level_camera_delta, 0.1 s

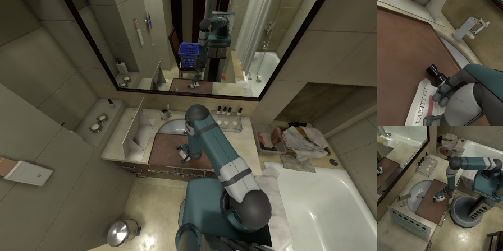R -24 954 402, -4 100 0, -41 -2 91, 27, tips 16 21 124, 21 62 125, 4 64 126. Base. Head 8 55. Camera 1755, 0 82 58, 100 0 0

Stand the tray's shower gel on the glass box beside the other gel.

R500505500501500500495t499501500i500495500m500495500 B500500500 E500500
